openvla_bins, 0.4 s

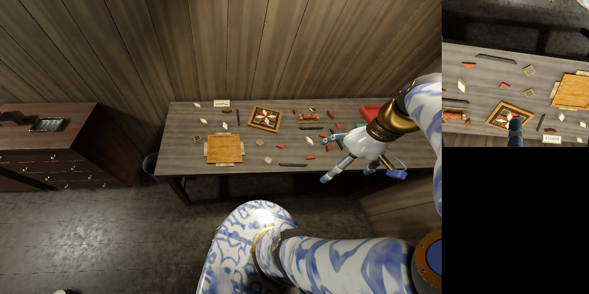R 365 50 479, 0 56 83, -94 -28 19, 142, tips 0 -82 147, 71 41 147, -71 41 147. Base. Camera 1583, 0 -56 -83

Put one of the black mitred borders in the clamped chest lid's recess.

128 128 128 128 128 128 255 128 128 128 128 128 128 128 128 128 192 64 168
